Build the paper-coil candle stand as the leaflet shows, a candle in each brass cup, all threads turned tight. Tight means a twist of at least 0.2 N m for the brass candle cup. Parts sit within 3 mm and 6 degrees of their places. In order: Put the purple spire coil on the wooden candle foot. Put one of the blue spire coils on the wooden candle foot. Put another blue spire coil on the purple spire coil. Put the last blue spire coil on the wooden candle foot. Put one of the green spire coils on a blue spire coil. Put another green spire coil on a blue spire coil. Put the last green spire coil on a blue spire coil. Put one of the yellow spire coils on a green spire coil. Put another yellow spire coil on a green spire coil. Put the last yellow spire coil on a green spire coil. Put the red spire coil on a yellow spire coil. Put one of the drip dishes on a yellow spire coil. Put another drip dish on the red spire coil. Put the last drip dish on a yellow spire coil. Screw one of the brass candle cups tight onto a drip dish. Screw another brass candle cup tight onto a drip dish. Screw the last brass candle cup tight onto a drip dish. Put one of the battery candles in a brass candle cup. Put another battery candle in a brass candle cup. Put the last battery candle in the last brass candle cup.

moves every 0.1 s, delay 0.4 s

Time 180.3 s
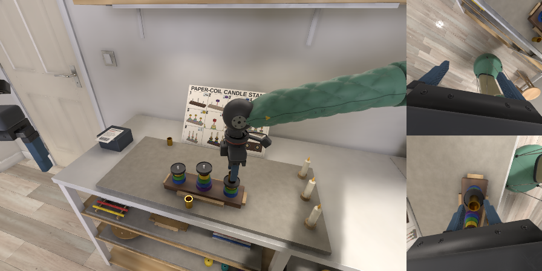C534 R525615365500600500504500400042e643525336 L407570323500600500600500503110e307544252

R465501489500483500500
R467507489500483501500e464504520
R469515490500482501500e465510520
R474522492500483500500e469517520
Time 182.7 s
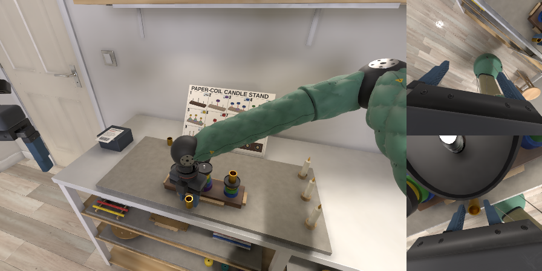C534 R490640356500600500587500451042e607539359 L407570323500600500600500503110e308543252

R501499499500500500460
R501499499500500500472
hold
hold
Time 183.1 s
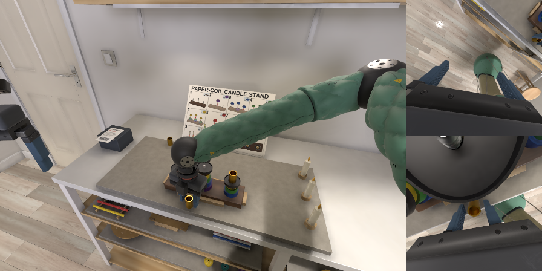C534 R490640356500600500587500451039e607539359 L407570323500600500600500503110e308543252

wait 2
R501487499
R501473500
R502459502
R504451503e507475492
R507447508e510473490
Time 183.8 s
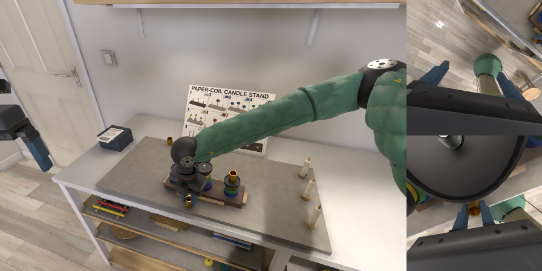C534 R490640356500600500587500451026e607539359 L407570323500600500600500503110e308543252

R511450513e513478489
R517455521e518484488
R522464527e520490488
R523480530e518498491
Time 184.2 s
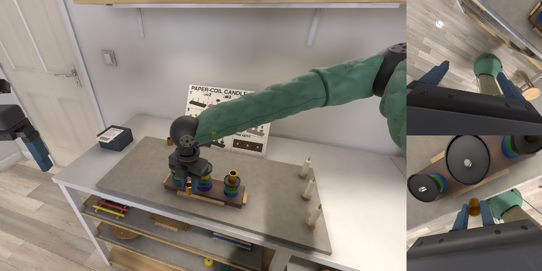C534 R491622357500600500587500451026e611530356 L407570323500600500600500503110e308543252

R521497526
R513507515
R505511505
R500508499
